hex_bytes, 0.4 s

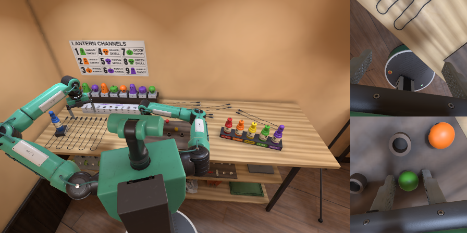R -227 982 1014, 0 100 0, -82 0 57, 42. L -566 708 868, 1 100 0, 87 0 50, 110. Base. Camera 1010, -2 65 76, 100 2 0

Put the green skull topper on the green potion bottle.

7FF8038088047FF7E5FAB800800800800800800000800800800
